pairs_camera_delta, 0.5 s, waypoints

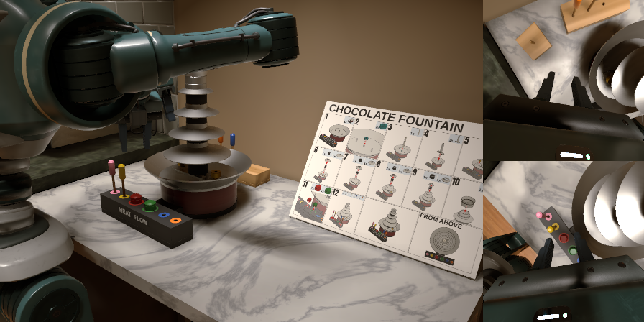R -243 -38 1033, -12 81 58, 91 -14 39, 40. L -206 -131 1300, 17 92 37, 32 30 -90, 34. Base. Camera 487, 1 -95 -32

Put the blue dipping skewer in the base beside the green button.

R: position x=+169 y=-39 z=-70 rotation rx=+2.7 ry=-32.3 rz=-7.8 | L: position x=+160 y=+17 z=+21 rotation rx=+4.0 ry=-23.9 rz=-13.1 | base forward=+0 left=+0 turn_left=+0.0
